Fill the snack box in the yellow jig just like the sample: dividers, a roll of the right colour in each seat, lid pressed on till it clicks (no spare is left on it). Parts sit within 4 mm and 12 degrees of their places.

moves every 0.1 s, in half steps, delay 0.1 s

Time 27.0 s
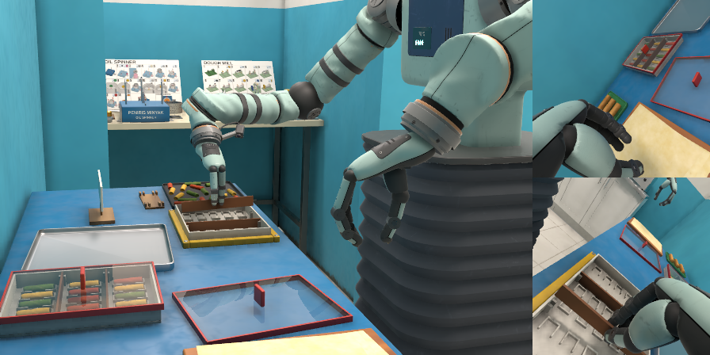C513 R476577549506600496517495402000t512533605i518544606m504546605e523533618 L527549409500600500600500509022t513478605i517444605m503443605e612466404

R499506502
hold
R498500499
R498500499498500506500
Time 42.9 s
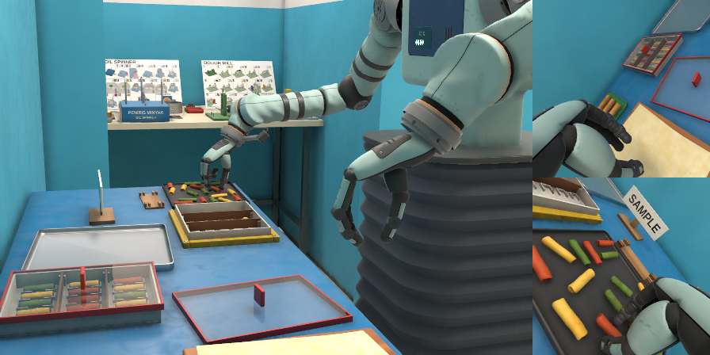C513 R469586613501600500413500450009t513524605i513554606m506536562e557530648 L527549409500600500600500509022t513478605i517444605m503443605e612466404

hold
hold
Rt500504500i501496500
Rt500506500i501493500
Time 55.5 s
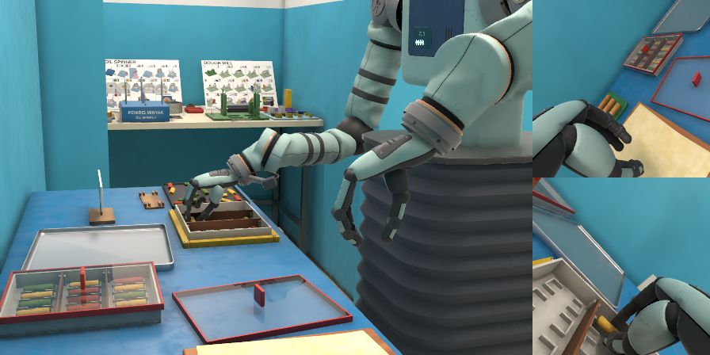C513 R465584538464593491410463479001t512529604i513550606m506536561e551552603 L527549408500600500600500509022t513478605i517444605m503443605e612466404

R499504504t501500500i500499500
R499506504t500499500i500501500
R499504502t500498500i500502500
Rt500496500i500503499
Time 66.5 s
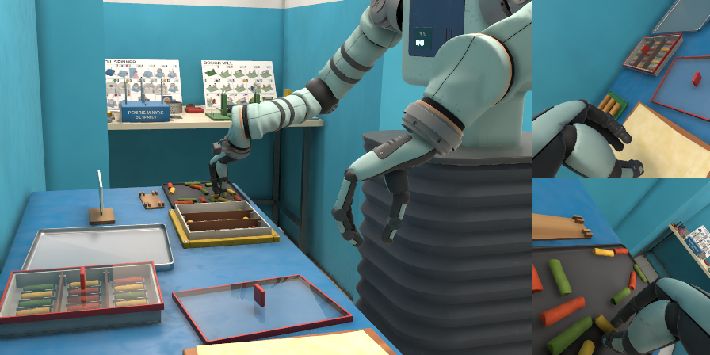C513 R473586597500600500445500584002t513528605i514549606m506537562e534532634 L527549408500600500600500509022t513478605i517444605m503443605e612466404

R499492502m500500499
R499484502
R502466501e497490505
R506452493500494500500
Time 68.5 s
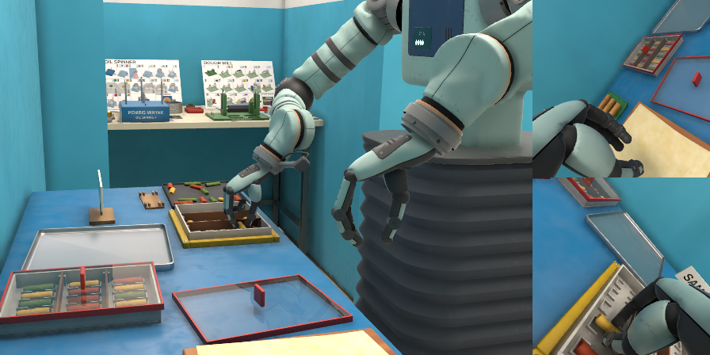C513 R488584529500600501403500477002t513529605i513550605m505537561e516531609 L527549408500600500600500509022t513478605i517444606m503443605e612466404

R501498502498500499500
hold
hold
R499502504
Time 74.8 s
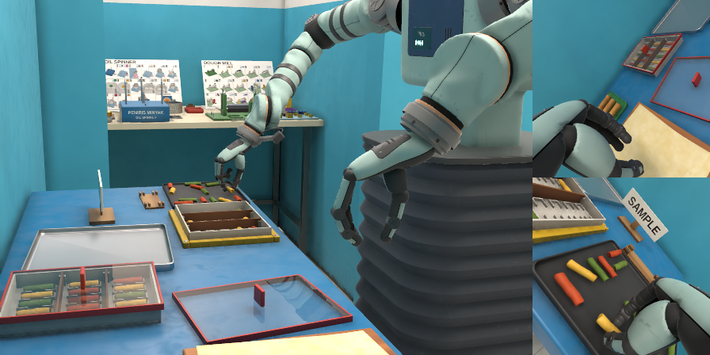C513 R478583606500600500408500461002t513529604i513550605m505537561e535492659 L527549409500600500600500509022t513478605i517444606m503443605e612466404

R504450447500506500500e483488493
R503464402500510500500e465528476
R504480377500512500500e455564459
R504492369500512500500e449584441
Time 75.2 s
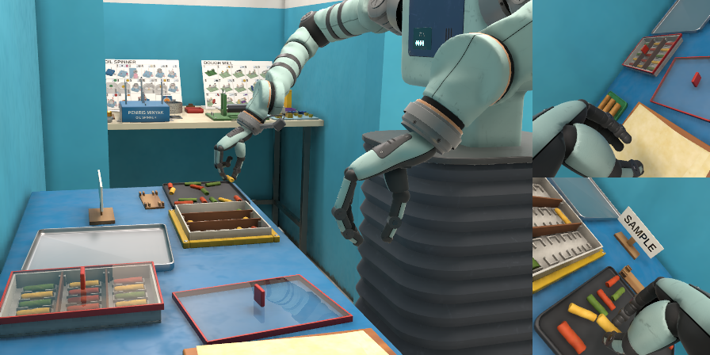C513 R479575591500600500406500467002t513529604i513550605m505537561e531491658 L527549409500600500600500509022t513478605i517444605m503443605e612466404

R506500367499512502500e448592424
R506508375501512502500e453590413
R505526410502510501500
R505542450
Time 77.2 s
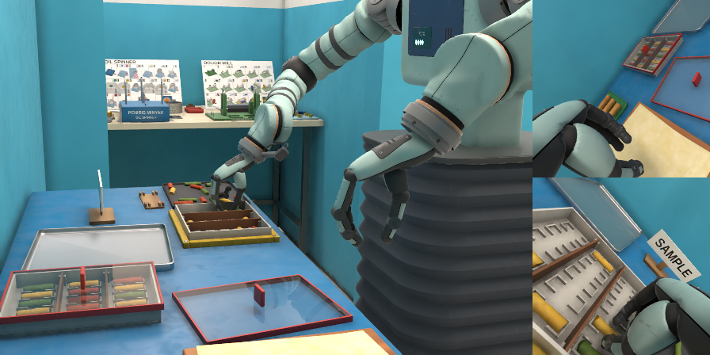C513 R480584559500600500403500476007t512526604i513553605m505537561e520519635 L527549409500600500600500509022t513478605i517444605m503443605e612466404

R505452536e499458535
R507454568500498500500e513438559
R511472592e530432568
R511492604500498500500
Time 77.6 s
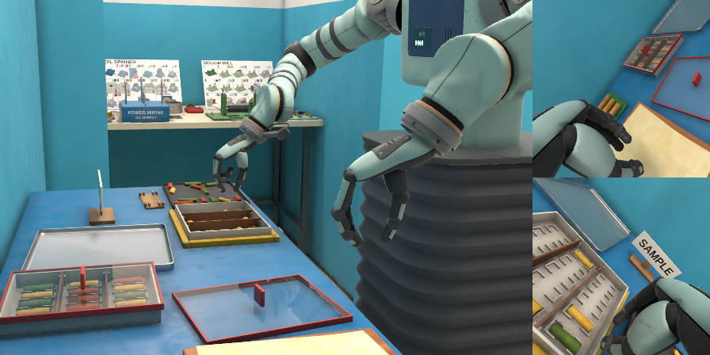C513 R481574569499600500403499475008t512525604i513554605m505537562e521510643 L527549408500600500600500509022t513478605i517444605m503443605e612466404

R512512603
R511524590501498498500
R508534556
R503538521
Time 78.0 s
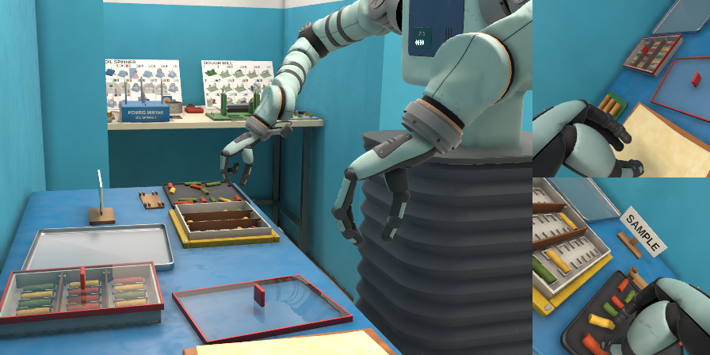C513 R483578590500600500404500473008t512525604i513554605m505537562e531498655 L527549409500600500600500509022t513478605i517444605m503443605e612466404

R501524504
hold
hold
hold
hold
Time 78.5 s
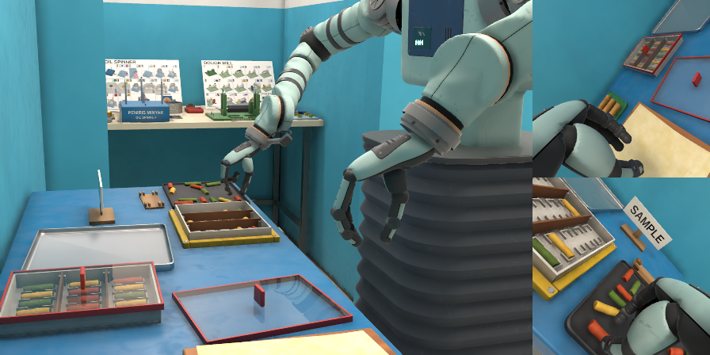C513 R483583591500600500404500473008t512525604i513554605m505537562e532500656 L527549409500600500600500509022t513478605i517444606m503443605e612466404

R501506502
R502512501500498500500
R504512501
R501508502
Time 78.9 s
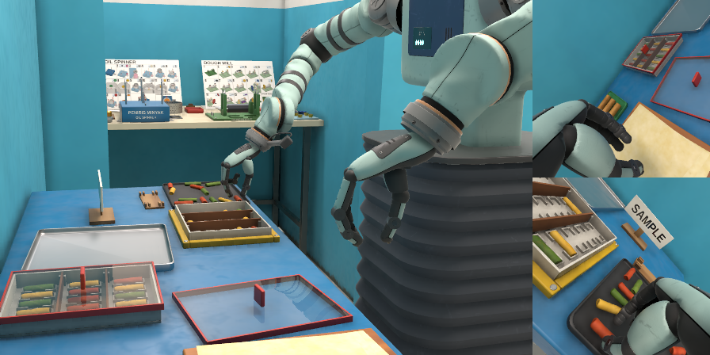C513 R483584591500600500404500473008t512525604i513554605m505537562e532501655 L527549409500600500600500509022t513478605i517444606m503443605e612466404

hold
hold
R500498500
hold
hold
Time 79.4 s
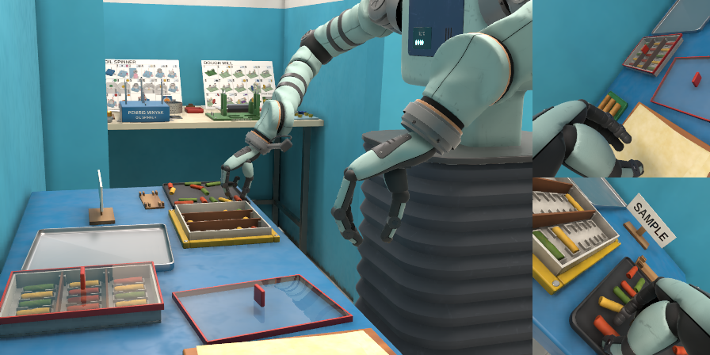C513 R483586591500600500404500473008t512525604i513554605m505537562e532502655 L527549409500600500600500509022t513478605i517444605m503443605e612466404

R500496500
hold
R504494501
R504498501
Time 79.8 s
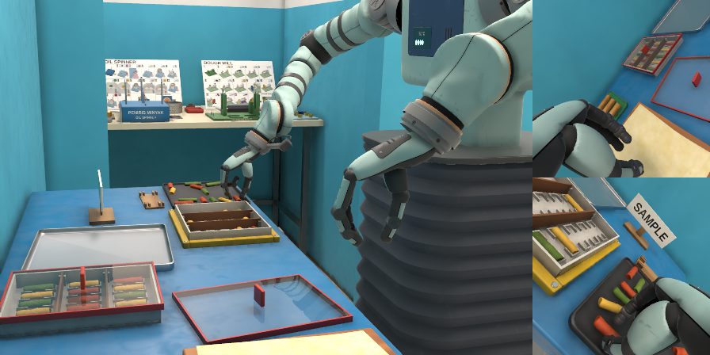C513 R483586591500600500404500473008t512525604i513554605m505537562e532502655 L527549409500600500600500509022t513478605i517444605m503443605e612466404

R502502501
hold
hold
hold
R503498503t500505500i500496500
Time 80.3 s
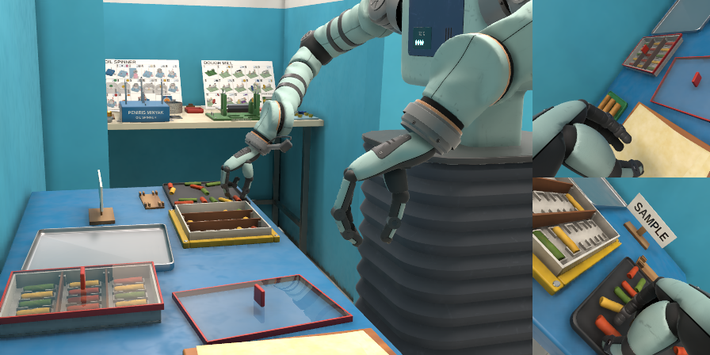C513 R483586591500600500404500473008t512525604i513554605m505537562e532503655 L527549409500600500600500509022t513478605i517444605m503443605e612466404

R505500503
hold
Rt500504500i500495500
R502500501t500501500i500499500
hold
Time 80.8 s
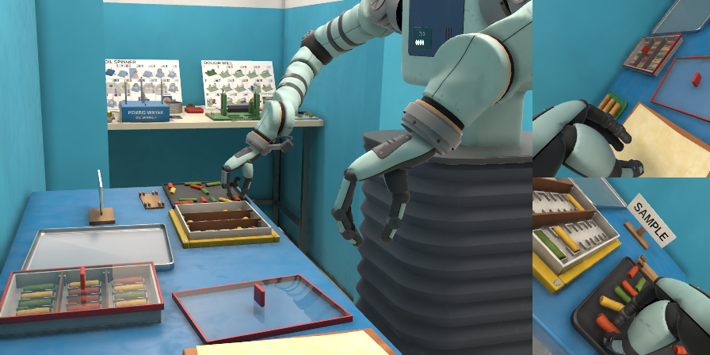C513 R483586591500600500404500473002t512529605i513551606m505537562e533503655 L527549409500600500600500509022t513478605i517444606m503443605e612466404

R504498501m500500499
R504494501
R502490501t500502499i500498499
R502484501
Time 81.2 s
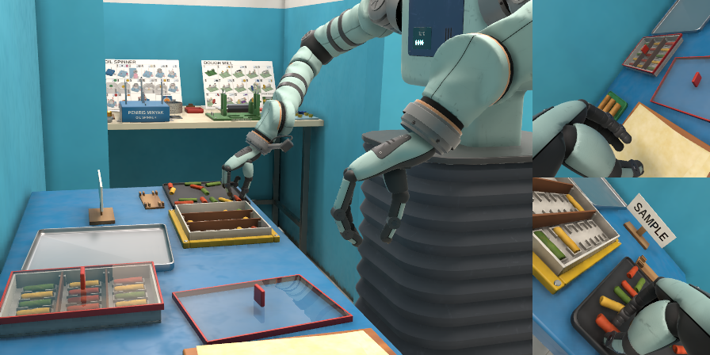C513 R484585591500600500404500473002t512529605i513551605m505537561e533502655 L527549409500600500600500509022t513478605i517444606m503443605e612466404

R502466501499500502500
R497450495499500504500
R479450461496502514500e484498491
R457460427494502523500
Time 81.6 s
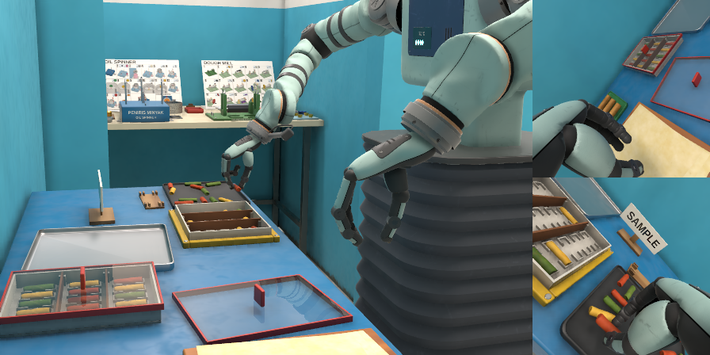C513 R482578589497600499404497473002t512529604i513550605m505537561e533499656 L527549409500600500600500509022t513478605i517444605m503443605e612466404

R445478405493502527500
R440494397490504530500
R439502395489504532500
R445510403492504531500e477578415
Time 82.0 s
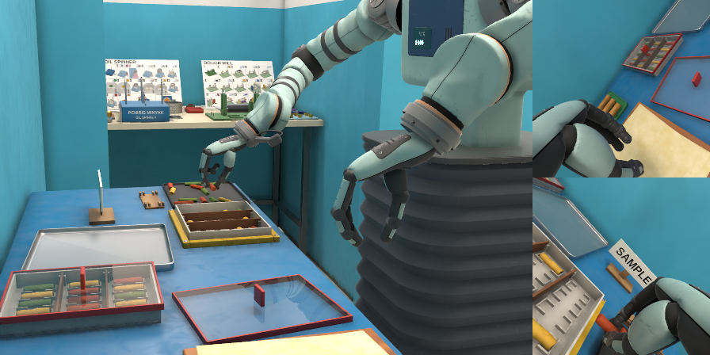C513 R469574568477597493406476476002t512529604i513550605m505537561e526512646 L527549409500600500600500509022t513478605i517444605m503443605e612466404

R463526428494502521500
R480542459495500511500
R490538483
R497526497499500504500
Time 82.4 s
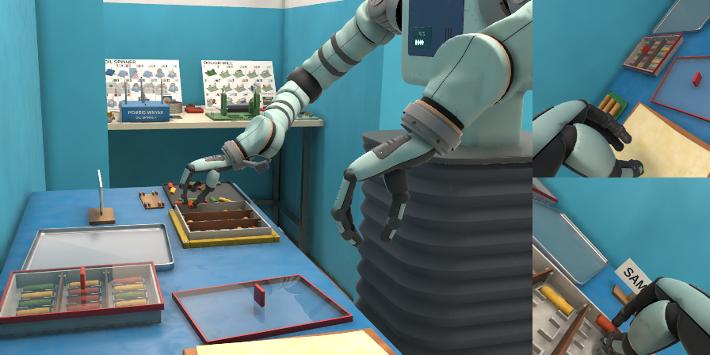C513 R461581554465593490409463479002t512529604i513550605m505537561e523525631 L527549408500600500600500509022t513478605i517444605m503443605e612466404

R501514502
hold
R501500502
hold
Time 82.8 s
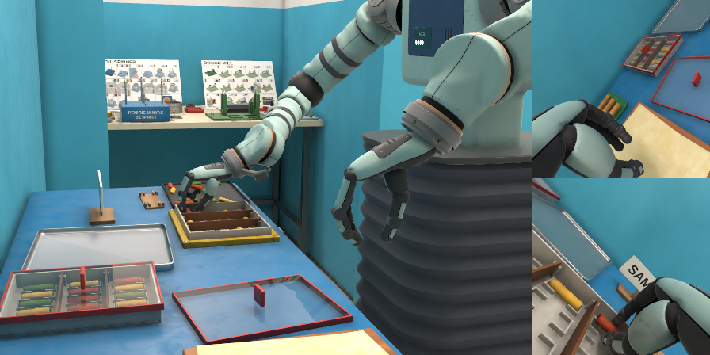C513 R461584554463593490410462479002t512529604i513550605m505537561e524528629 L527549409500600500600500509022t513478605i517444606m503443605e612466404

Rt501501500i500499500
R499504502500502500500t500501500
R499508502t500499500i500501500
R499506502498502499500t500499500
Rt500497500i500502500
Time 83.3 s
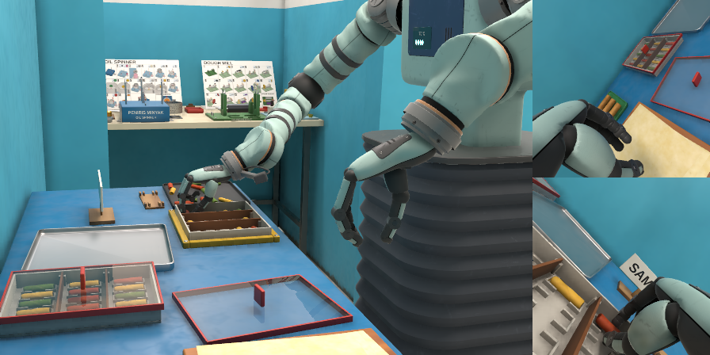C513 R460585554463593490410462479002t513529604i513551605m505537561e524528629 L527549409500600500600500509022t513478605i517444605m503443605e612466404

Ri500502500
R500500500
R502496501t500495501
R504492501
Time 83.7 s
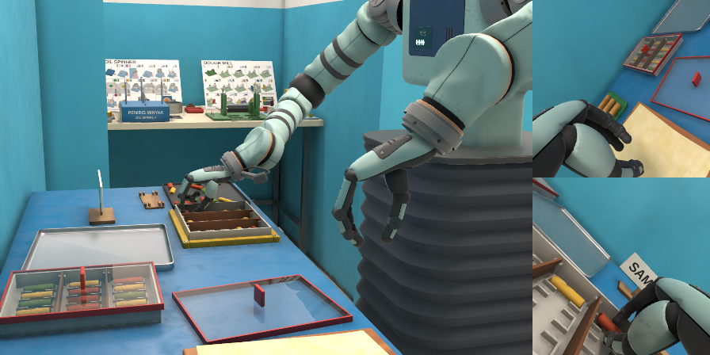C513 R460585554464593490410462480003t513530603i513553605m505537561e524528628 L527549409500600500600500509022t513478605i517444606m503443605e612466404

R507484504t500495501
R509476505
R504464507t500499500m500500501e492482514
R502454515
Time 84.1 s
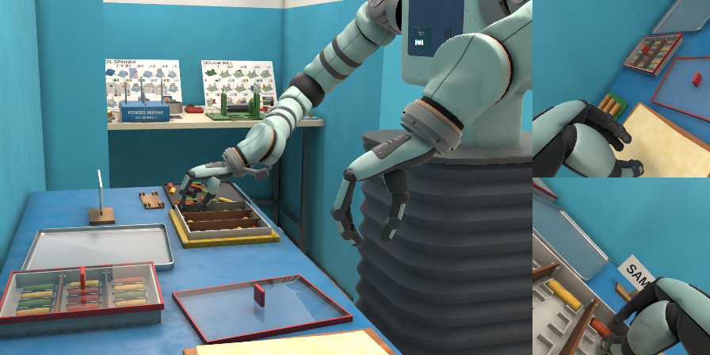C513 R461583554464593490409462480008t512525604i513553605m505537561e525528630 L527549409500600500600500509022t513478605i517444605m503443605e612466404

R502460548502498494500
R504472586506496487500
R503484606507494481500e505414574
R503492615506494477500i499501500e503404567
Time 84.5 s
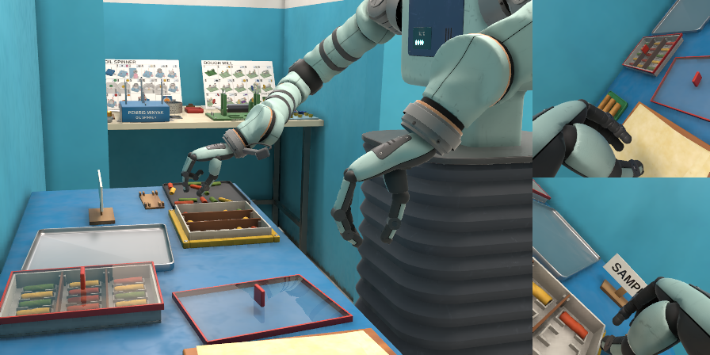C513 R462575565468594491408467478008t512525604i513553605m505537562e525518640 L527549408500600500600500509022t513478605i517444606m503443605e612466404

R502496616507494475500e507404558
R503498615509494473500i500501500e507408543
R503502613509494473500
R503512606509494475500
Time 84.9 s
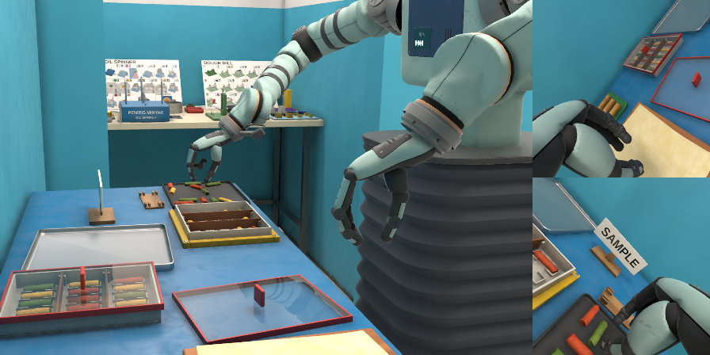C513 R463574589486599496405485472008t512525604i513554605m505537562e526498653 L527549409500600500600500509022t513478605i517444605m503443605e612466404

R501530575505496483500
R499544541503498490500
R502538517
R503520505
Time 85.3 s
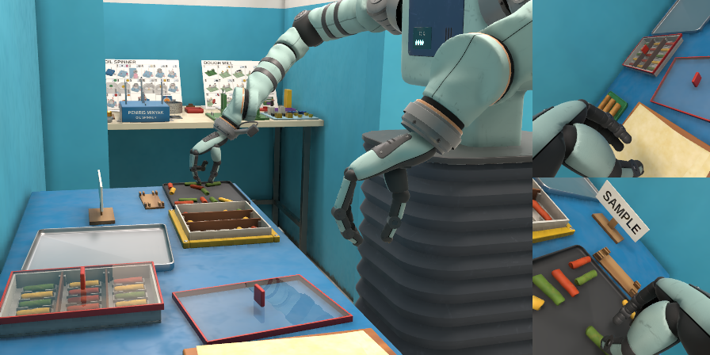C513 R464581606499600499405499469008t512525604i513554605m505537562e527491655 L527549409500600500600500509022t513478605i517444606m503443605e612466404

R502506501
hold
hold
hold
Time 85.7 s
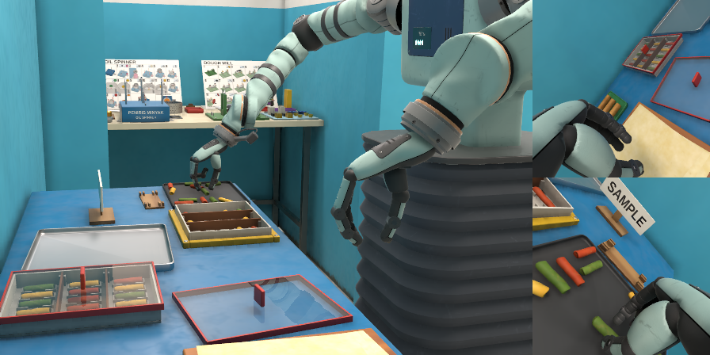C513 R464584607500600500405499469008t512525604i513554605m505537562e527493654 L527549409500600500600500509022t513478605i517444605m503443605e612466404

R502498501
hold
R502504501501498498500
R502510499
R502506499500498500500
hold
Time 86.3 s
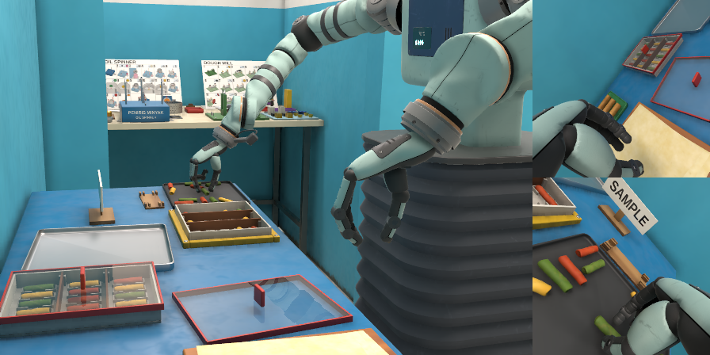C513 R464586607500600500405500468008t512525604i513554605m505537562e526494654 L527549409500600500600500509022t513478605i517444606m503443605e612466404

hold
Rt500504500i500496500
R501500502
Rt500504500i500495500
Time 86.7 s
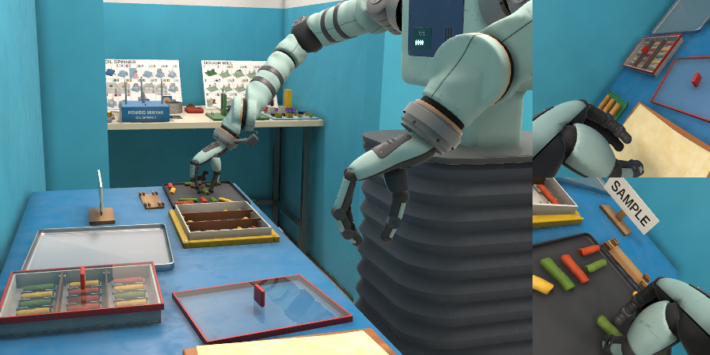C513 R464586607500600500406500467006t513526604i513553605m505537562e526494654 L527549409500600500600500509022t513478605i517444605m503443605e612466404

Rt500504500i500495500
Rt500504500i501495500
Rt500500499i500498499
Rm500500499
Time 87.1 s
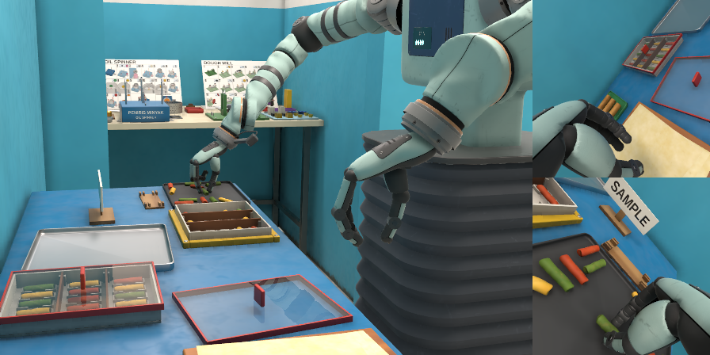C513 R464586607500600500406500467002t513529605i513550606m505537562e526494654 L527549409500600500600500509022t513478605i517444606m503443605e612466404

R502498501
R502494501t500501500
R502488501
R502476501
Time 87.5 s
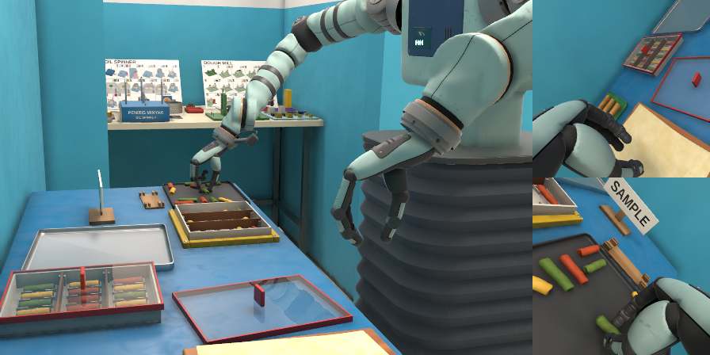C513 R464585607500600500406500467003t512528604i513549605m505537562e526494654 L527549409500600500600500509022t513478605i517444605m503443605e612466404

R502458501m500499499
R504450476499502504500t501501500
R507454436498502508500
R509468403497502512500e484528483
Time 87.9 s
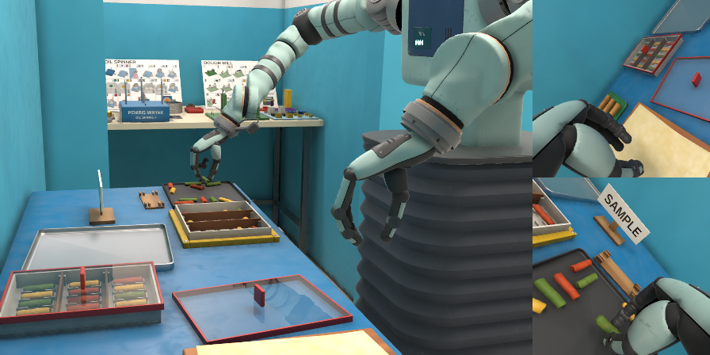C513 R464577603498600500405498468003t513528604i513550605m505536561e527490655 L527549409500600500600500509022t513478605i517444606m503443605e612466404

R512484385494504515500e477554469
R512494377493504517500
R513496375493504517500
R512498377493506517500
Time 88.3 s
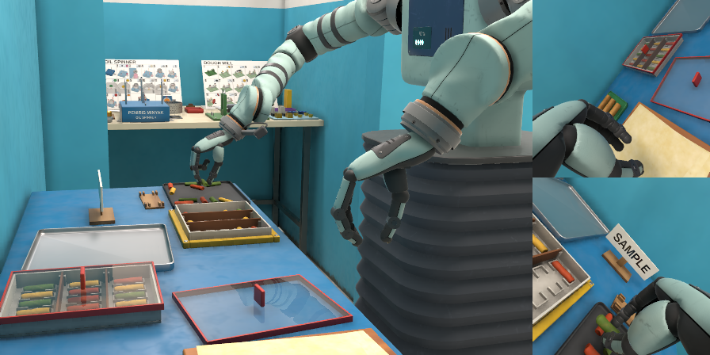C513 R466574577487599496405487471003t513528604i513550605m505536561e523500649 L527549409500600500600500509022t513478605i517444605m503443605e612466404

R514498377493506517500e481586425
R514498377493504519500e481578414
R512498377495504519500e488576404
R512500379495504517500e496570398
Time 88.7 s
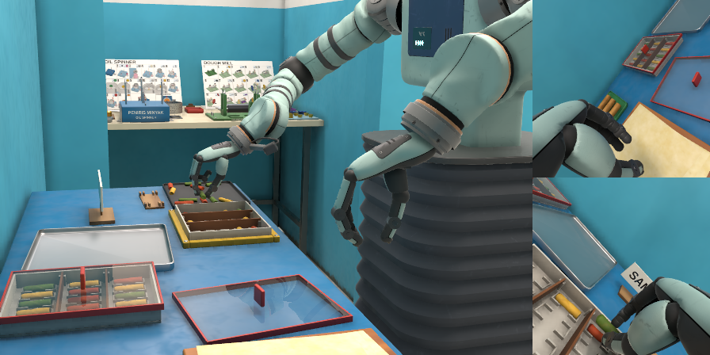C513 R468574549474596492407473475003t513528604i513550605m505536561e518519632 L527549409500600500600500509022t513478605i517444606m503443605e612466404

R512506383494504515500e499558394
R511518404494502513500e504544408
R508536440498500508500e507528436
R503542472
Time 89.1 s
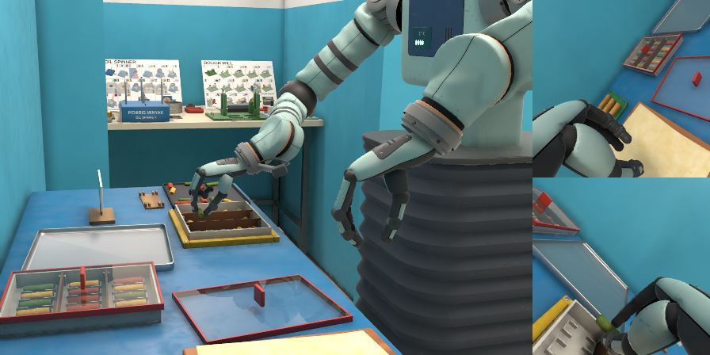C513 R469577526465593490409463479003t513528604i513550605m505536561e518532610 L527549408500600500600500509022t513478605i517444605m503443605e612466404

R500534492t499501499
R499518502
R499506504
hold
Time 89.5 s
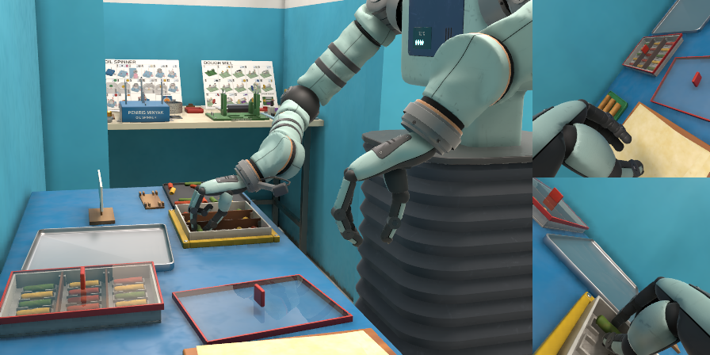C513 R469584523464593490410463479003t512528604i513550605m505536561e519535605 L527549409500600500600500509022t513478605i517444605m503443605e612466404

Rt501501500
hold
R499500502t500501500
R499504502498502499500t499500500
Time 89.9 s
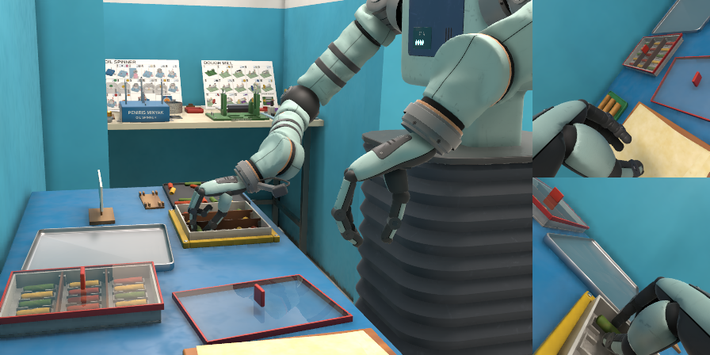C513 R469584523464593490410463479003t513528604i513550605m505536561e519535605 L527549408500600500600500509022t513478605i517444606m503443605e612466404

R499506502t500499500i500501500
Rt500498500i500502500
Ri500502500
hold
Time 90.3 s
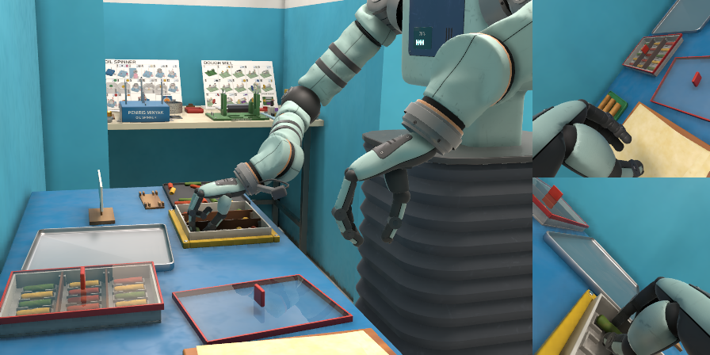C513 R469585523464593490409463480003t512528604i513551605m505536561e519535604 L527549408500600500600500509022t513478605i517444606m503443605e612466404

R501498502t500497500
R503494503t500496500
R505488503
R507480504t500498501i500501500
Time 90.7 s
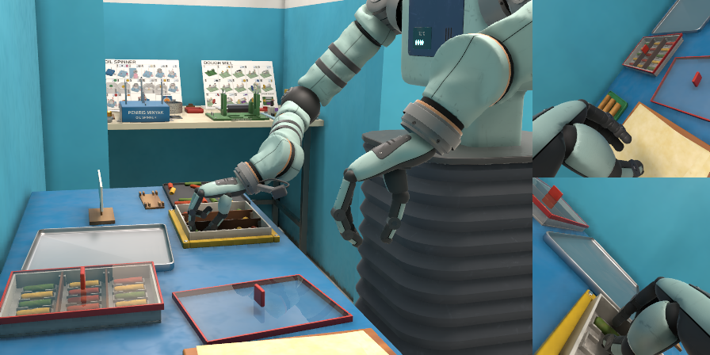C513 R469585523464593490409463480006t512526603i513551605m505536561e519535605 L527549408500600500600500509022t513478605i517444605m503443605e612466404

R504468507t500500501i499502500m500500501
R500454515e491488516
R491456541501502498500m500500501e488478538
R476468581501504496500i500501500m500500501e490466570
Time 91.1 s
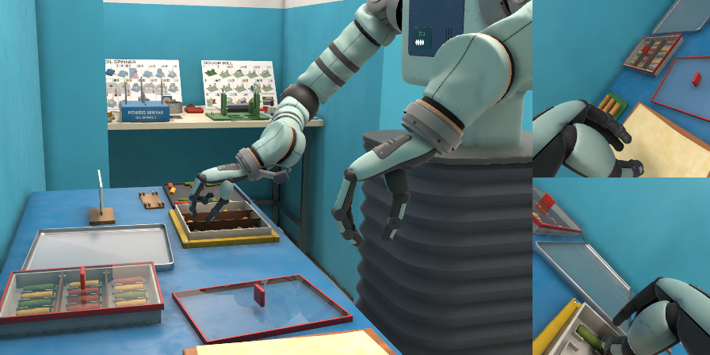C513 R469577526464593490409463480007t512525604i513553605m505536561e519534607 L527549408500600500600500509022t513478605i517444605m503443605e612466404

R467482609503504490500e493456587
R464492621502506484500e497446588
R463496623503508482500e499440582
R463496623505508483500e501436575
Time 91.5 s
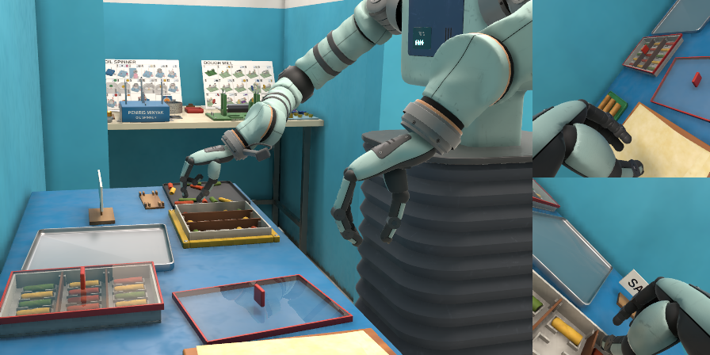C513 R462574550473596493406472483007t512525605i513553605m505536562e518524625 L527549409500600500600500509022t513478605i517444606m503443605e612466404

R464496621505508483500e503434567
R462496620503508482500e505434557
R464496621503508482500e506434549
R463496623505510481500
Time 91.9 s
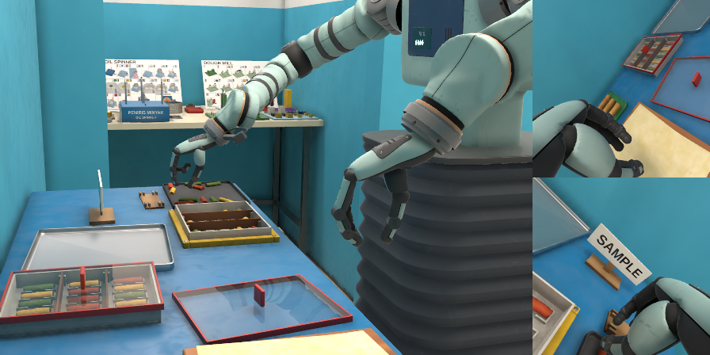C513 R454574577485599496402485488007t512525605i513554605m505536562e519510640 L527549409500600500600500509022t513478605i517444606m503443605e612466404

R464502621505508483500
R465510617502508484500
R473522592503506488500
R486538552502502494500
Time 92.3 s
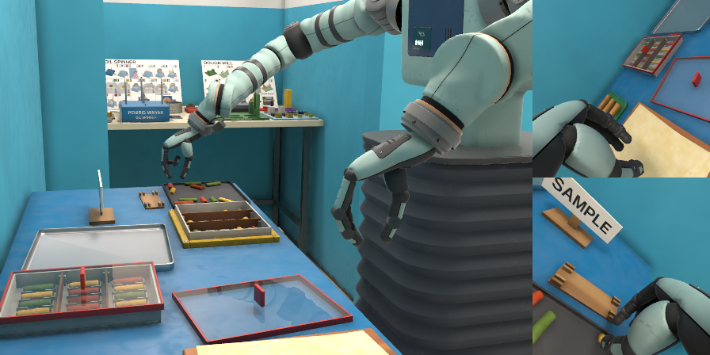C513 R447576602498600499400498494007t512525604i513554605m505536562e520498648 L527549409500600500600500509022t513478605i517444606m503443605e612466404

R495536519501502498500
R500518506
hold
hold
